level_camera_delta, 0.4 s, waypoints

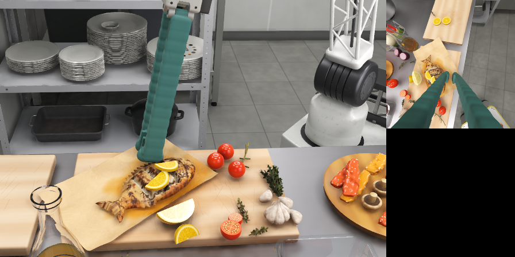R -62 521 724, -18 97 -17, -18 14 97, 14. Camera 573, 2 55 83, 100 -4 0

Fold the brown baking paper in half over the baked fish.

R502501489500500500532
